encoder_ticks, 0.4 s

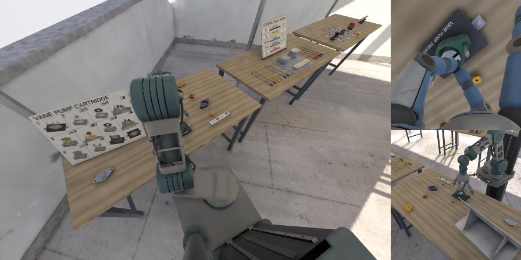R joints -59 73 14 113 0 53 -27, 483 55 111, 0 0 -100, 98 21 0, 1, tips 0 -10 157, 107 0 152, 0 10 157, -97 0 156. Torso joints 579. Base. Camera 5 134 719, 51 -23 -83, -41 -91 0
1381,2878,2206,3336,2051,2651,1744,1,0,-10,157,107,0,152,0,10,157,-97,0,156,579,0,0,2048

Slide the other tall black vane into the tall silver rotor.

1383,2879,2208,3339,2049,2645,1742,0,0,-5,154,103,0,153,0,1,152,-97,0,156,579,0,0,2048
